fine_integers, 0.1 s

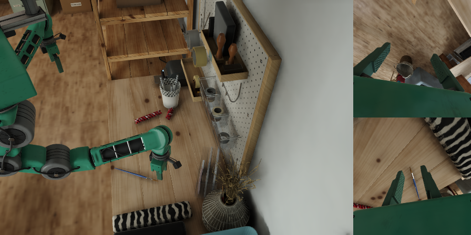R 405 -399 105, -1 -2 -100, -81 -58 3, 40. L 280 386 254, 0 0 -100, 0 -100 0, 104. Base. Camera 40 -1025 1248, 39 55 -74, 81 -58 0
40507,-39904,10484,27706,-14216,-18,4001,27955,38563,25422,-31414,2,-1,10400,0,0,0

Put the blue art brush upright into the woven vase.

39697,-37590,9468,28399,-14690,-2488,4000,27971,38553,25419,-31415,1,3,10400,0,-2,0
